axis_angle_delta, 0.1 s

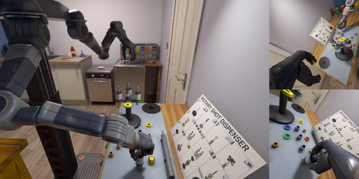R 492 -345 93, 0 0 -100, 74 67 0, 28, tips 15 25 124, 24 68 125, 6 69 125, -10 40 64, -21 39 58. L 411 201 373, 0 0 -100, -83 56 0, 44, tips 15 -17 124, 24 -76 125, 6 -76 125, -10 -40 66, -22 -39 59. Base. Camera 485 -734 565, -3 91 -42, 100 4 0

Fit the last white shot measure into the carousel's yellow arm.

right position: 0.0 0.1 0.1; gripper: 1.2; thumb: 0.2 2.0 -0.6; index: -0.1 -1.0 -0.3; middle: 0.0 -0.9 -0.3; ring: 0.0 0.0 -0.3; little: 0.1 0.0 -0.2
left position: 0.0 0.0 0.0; thumb: 0.0 0.0 0.0; index: 0.0 0.0 0.0; middle: 0.0 0.0 0.0; ring: 0.0 0.0 0.0; little: 0.1 0.0 -0.1
base: 0.0 0.0 0.0
